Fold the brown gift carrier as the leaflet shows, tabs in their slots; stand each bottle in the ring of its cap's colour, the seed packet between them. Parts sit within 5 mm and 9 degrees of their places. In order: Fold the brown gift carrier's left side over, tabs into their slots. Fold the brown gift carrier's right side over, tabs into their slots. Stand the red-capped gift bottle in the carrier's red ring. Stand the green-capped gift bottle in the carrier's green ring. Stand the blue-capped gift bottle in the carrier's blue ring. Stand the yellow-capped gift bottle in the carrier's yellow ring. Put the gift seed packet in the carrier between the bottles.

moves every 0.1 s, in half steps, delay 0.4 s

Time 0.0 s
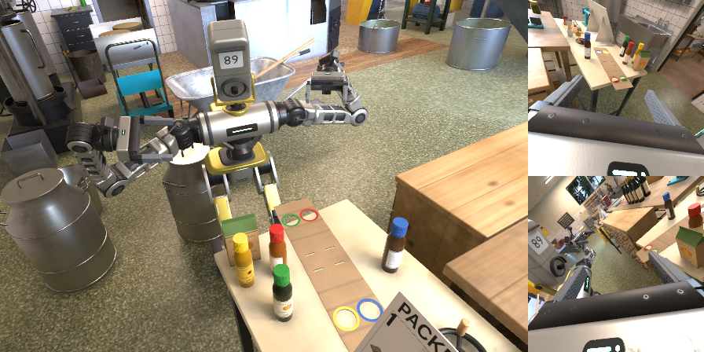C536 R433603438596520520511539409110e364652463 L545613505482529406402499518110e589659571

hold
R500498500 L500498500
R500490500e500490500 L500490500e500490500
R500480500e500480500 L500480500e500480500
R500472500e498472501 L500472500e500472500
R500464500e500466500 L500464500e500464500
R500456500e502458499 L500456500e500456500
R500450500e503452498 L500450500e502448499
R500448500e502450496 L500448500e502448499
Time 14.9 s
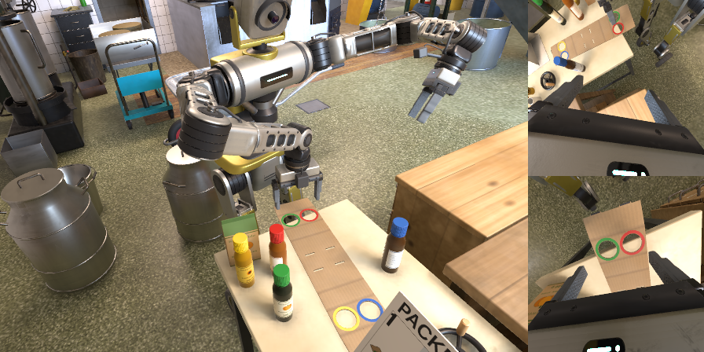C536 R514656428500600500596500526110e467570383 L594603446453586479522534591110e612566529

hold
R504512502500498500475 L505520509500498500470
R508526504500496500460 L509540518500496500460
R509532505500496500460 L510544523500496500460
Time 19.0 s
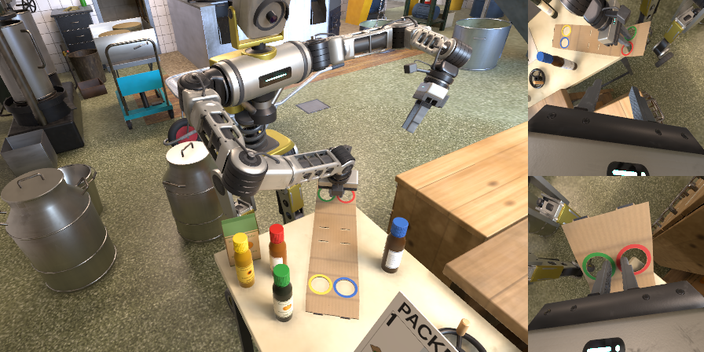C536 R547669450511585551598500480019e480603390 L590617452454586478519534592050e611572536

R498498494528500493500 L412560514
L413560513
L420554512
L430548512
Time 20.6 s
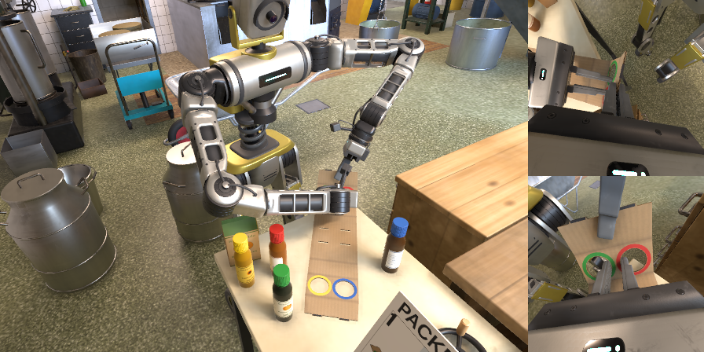C536 R547667448517558580598500479019e469615392 L548656454454586477519535592003e613583522

hold
R498498504502498499515
hold
hold
R500498500
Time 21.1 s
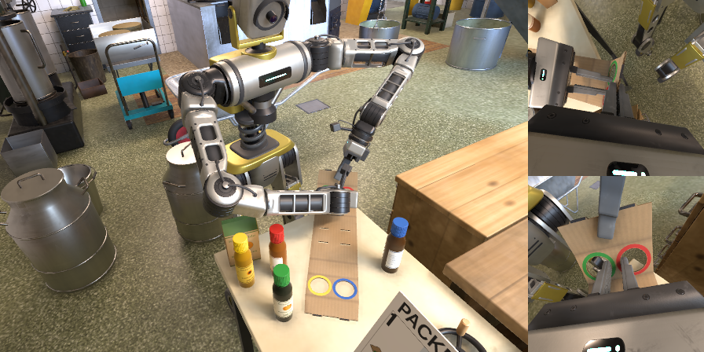C536 R547667448517558580598500479019e469616392 L548656454453585477519535592002e613583522

R498490488
R495474471
R491470456498500501500
R489482447494500502500
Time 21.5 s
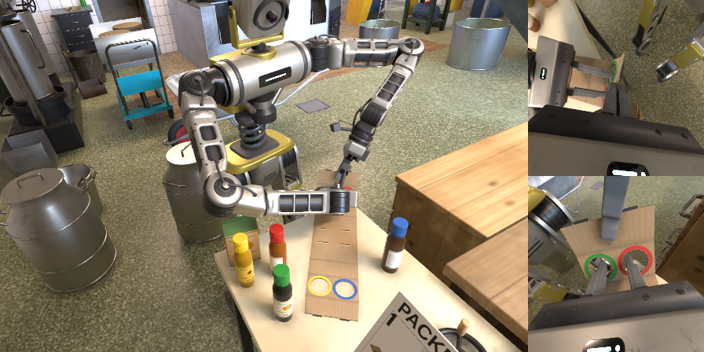C536 R547667448517557580598499480034e469616393 L548656454453585477519535592002e613583522

R488496433490500503467
R483506417487500503500
R480510401482500504500
R478512395481500505500
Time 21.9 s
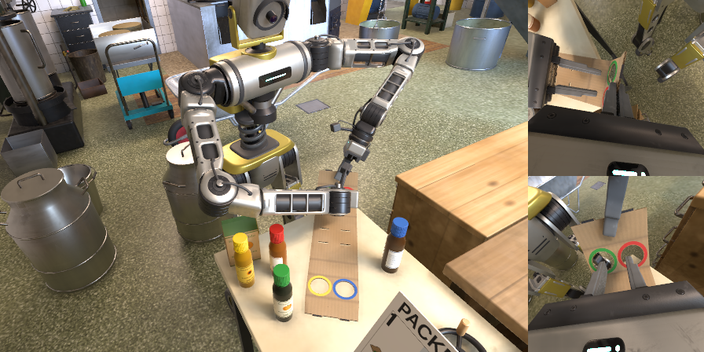C536 R545662439517559579598500480034e466612390 L548656454453585477519535592002e613583522

R479512397482500504500
R479510407482500504500
R483510424485500504500
R489516447491500502500
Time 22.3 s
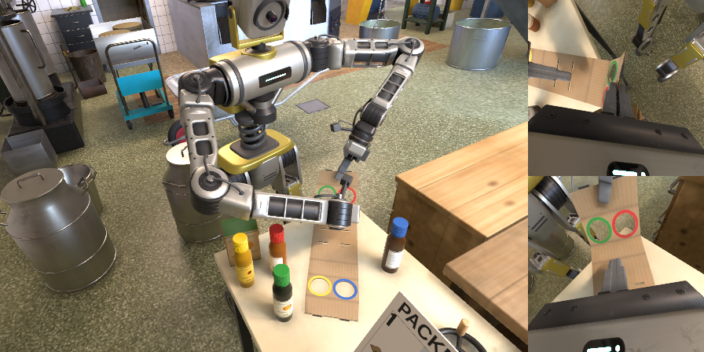C536 R541663419515569571598500479000e463607387 L548656454453585477519535592002e613583522

R495522471496500501500
R497528487
R499528496498500501500
R500524500
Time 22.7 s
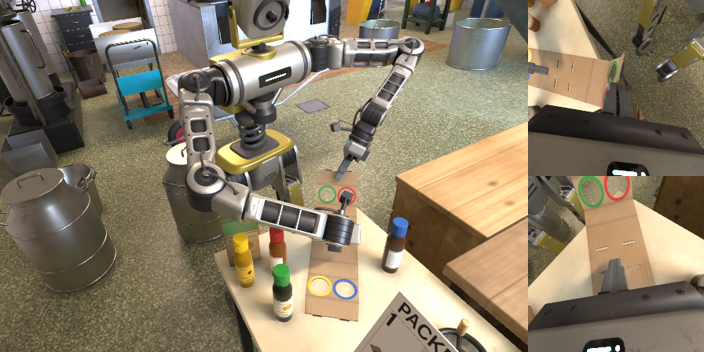C536 R537666402514576564598500479000e463604386 L548656454453585477519535592002e613583522

R501518502
hold
hold
L501480479523500494500
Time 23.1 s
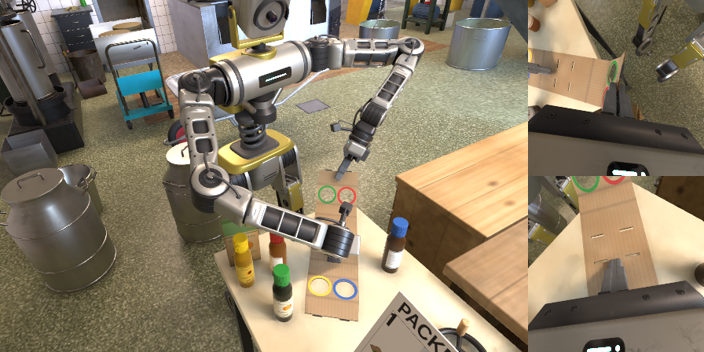C536 R537671400513576563598500480000e465606387 L548656454453585477519535592002e613583522

L501458456545502490500
L495452443551502487500
L490456442550500489500
L488462440548498487500
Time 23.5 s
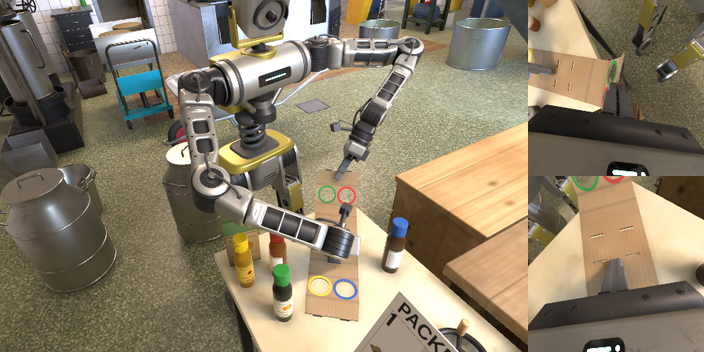C536 R537671400513576563598500480000e465607387 L548654453455587483520529594002e613582517

L486470434548498487500
L487480432547498488500
L486488434544498488500
L490496449532498492500
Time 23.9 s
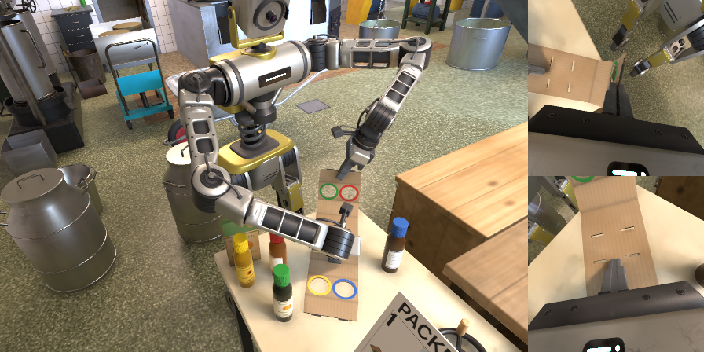C536 R537671400513576563598500480000e465607387 L546645441463591519522489597002e604575489

L495500468519498495500
L501504492515498496500
L505506509515498496500
L505512516515498496500
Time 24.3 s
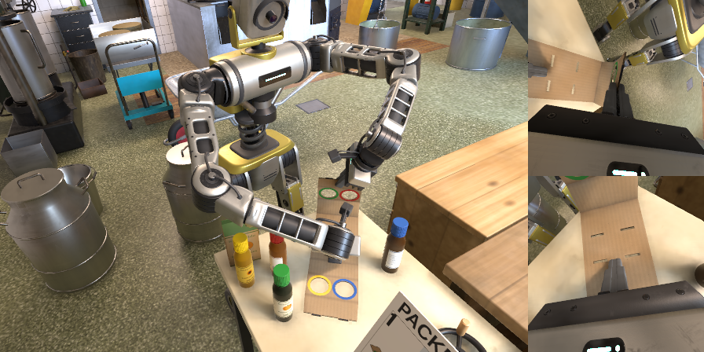C536 R537671400514576564598500480000e465607387 L543642428469582548520457588002e586578466

L506518518516498495500
L507524515518498496500
L504530512518498496500
L505536509518498496500
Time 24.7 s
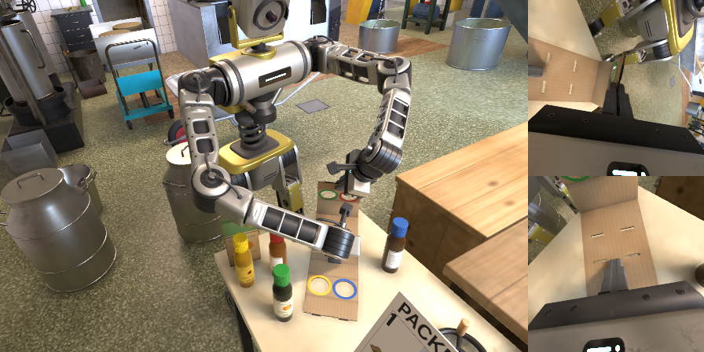C536 R537671400514576564598500480000e465607387 L543643429471577556518447583002e582580463

L502538506518498496500
L502532503513498497500
L502520503506498498500
L505506516504498499500
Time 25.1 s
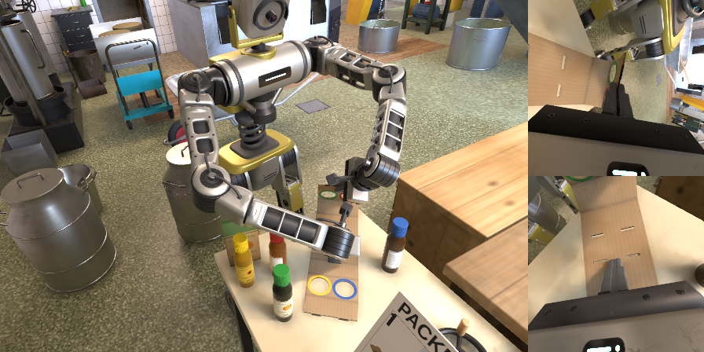C536 R537671400514576564598500480000e465607387 L544648431473570566517436575002e578586460

L510498533506498498500e527488512
Re502496499 L512498544506498498500
L512502547507498499500
L513510546507500499500
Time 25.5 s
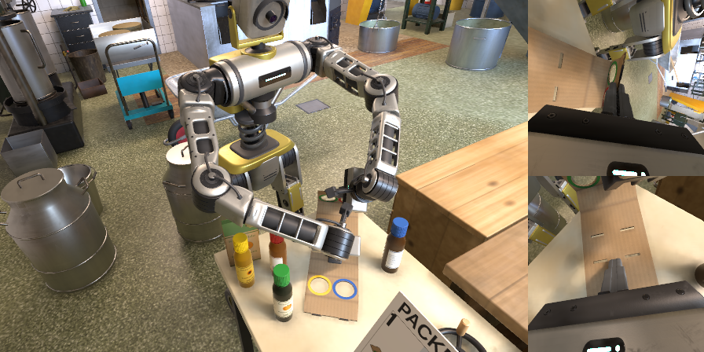C536 R537671400514576564598500480000e465607387 L544652433474566571516431570002e575590459

L512516544507500499500
L511524540506498498500
L510530538506498498500
L508526527506500498500
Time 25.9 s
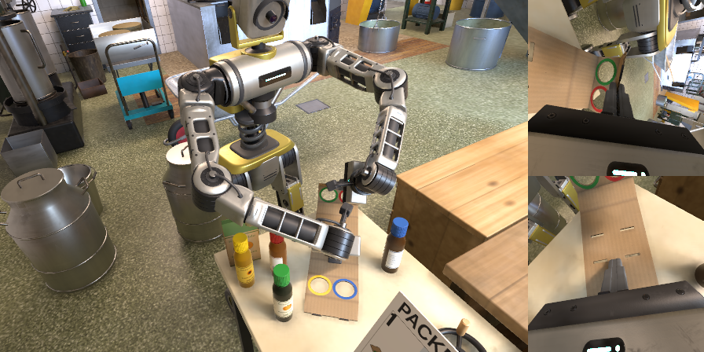C536 R537671400514576564598500480000e465606387 L546653443475563573515428568002e583587464

L504516515504500499500
L502508506
L502502503
L501486494496500501500
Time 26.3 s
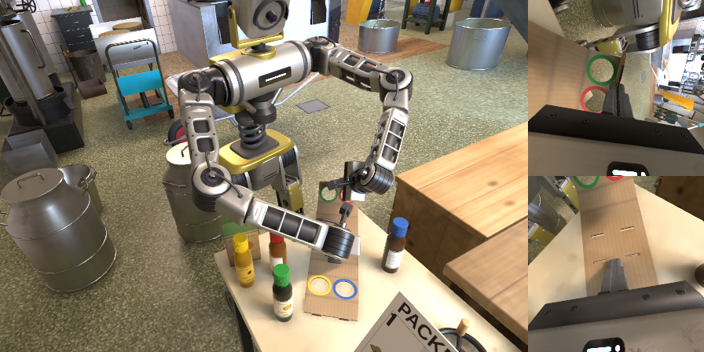C536 R537671400514576564598500480000e465606387 L548658450475561575514426565002e587590467

L498468484488500502500
L494462474482500504500
L495464468482500504500
L494468467482500504500
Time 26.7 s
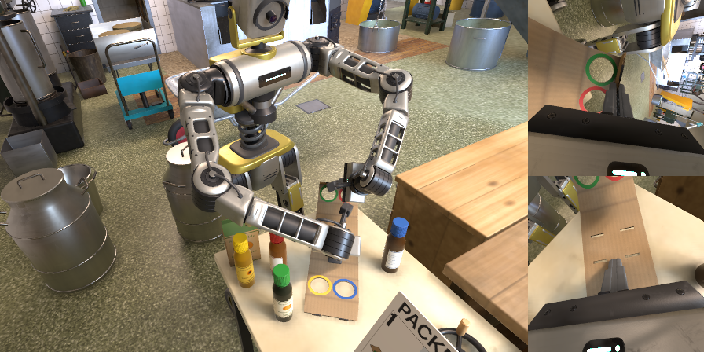C536 R537671400514576564598500480000e465606387 L548658451475562574515427566002e587589468

L494476464482500504538
L496486475487500503500
L498494488
hold
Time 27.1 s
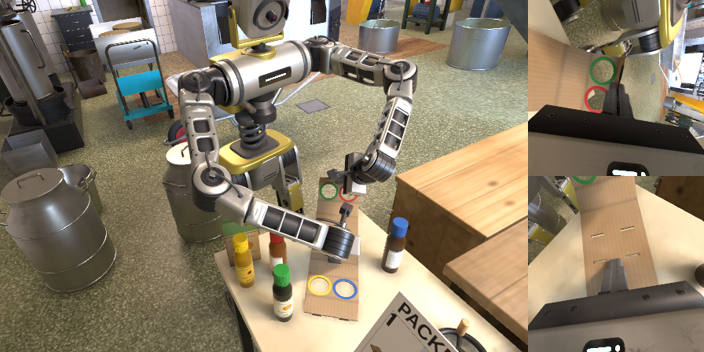C536 R537671400514576564598500480000e465606387 L547650445473571565517437576002e589583469

L500500497500500500526
L497482487491500502500
L494462474478500505512e512464511
L497458480472500507500
